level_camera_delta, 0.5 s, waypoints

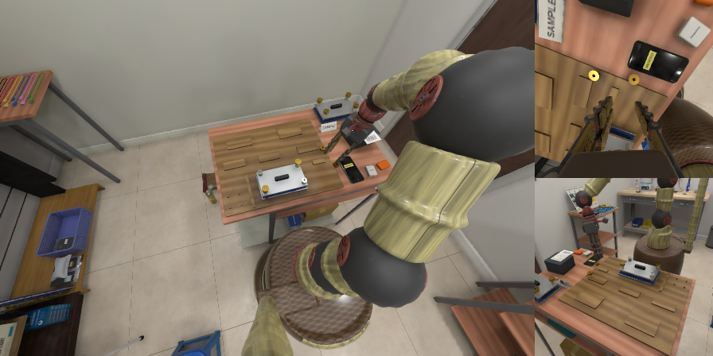R 281 651 463, -21 98 -4, 62 10 -78, 44. Camera 755, 0 88 47, 100 0 0

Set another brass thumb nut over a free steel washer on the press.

R551539510498497507500
